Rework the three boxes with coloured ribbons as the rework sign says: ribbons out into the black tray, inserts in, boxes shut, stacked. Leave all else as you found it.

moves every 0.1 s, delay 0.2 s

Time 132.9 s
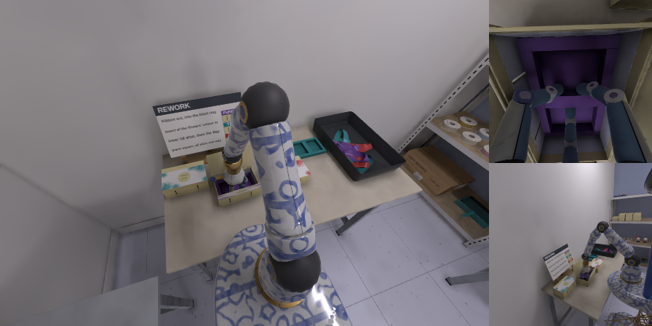C552 R492689364501600504520496598030t500479646i519509646m478513647e512556327

Rt500498501i502501501m499501500
Rt500497500i503502500m498501499
Rt500497500i503502500
Rt500496500i504502500m497502500
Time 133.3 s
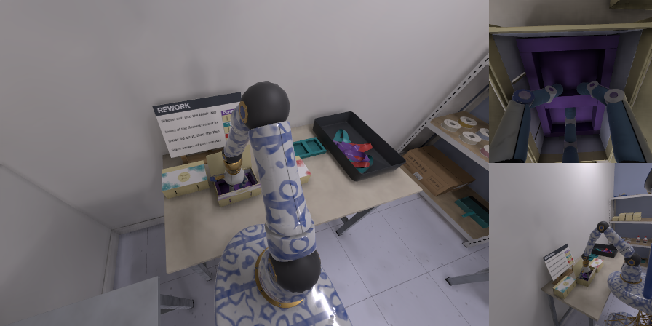C552 R492689364501600504520496598032t500477646i520509646m476514647e512556327

Rt500496500i504503500m498501500
Rt500496500m499500500
Ri501503500m501500500
hold
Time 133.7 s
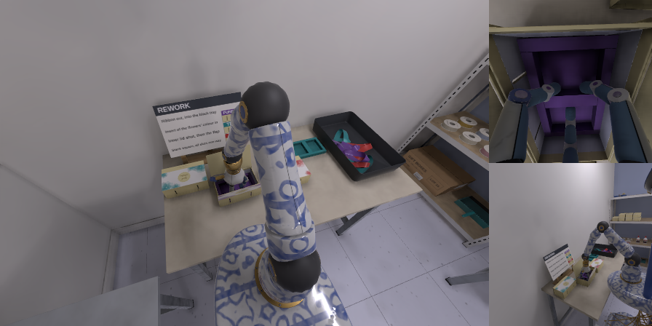C552 R492689364501600504520496598040t500473646i524512646m474515647e512556327

R500499500
R500497500
R500491500
R501483500
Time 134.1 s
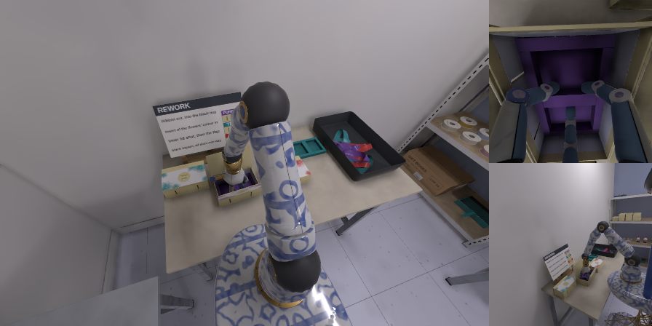C552 R492689364501600504520496598042t500471646i525514646m475515647e512556327

R501470500
R500458500
R500451499
R500451500
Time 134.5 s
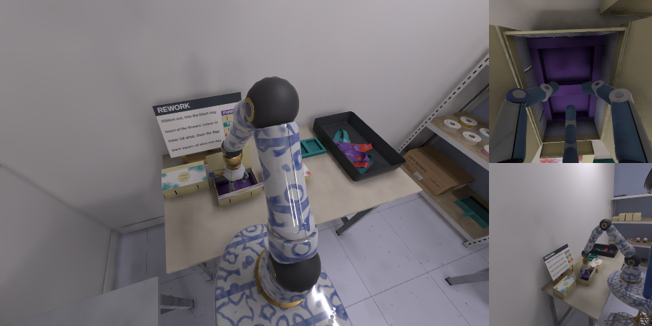C552 R492679364501600504520496598042t500471646i525514646m475515647e514551322

R500460500
R500472500
R500485501
hold
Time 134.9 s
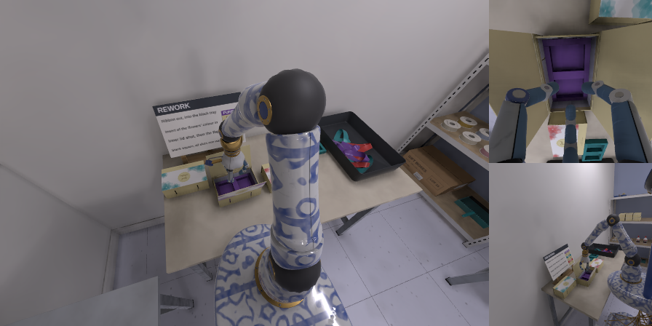C552 R492661364500600504520496598042t500471646i525514646m475515647e519542310

R500500500
hold
hold
hold
R500484500t500494500i506503500m495503500
